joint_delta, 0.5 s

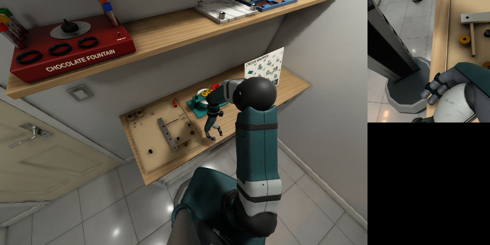R joints -32 46 100 68 -80, 378 166 83, -12 -78 -62, -60 55 -58, 33, tips 15 23 125, 24 71 125, 6 71 125. Torso joints 704. Base. Head 27 59. Camera 0 204 780, 46 24 -86, 46 -89 0

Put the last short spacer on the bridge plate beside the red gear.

R339396640278707499t500500500i501500501m500500500 B500500500
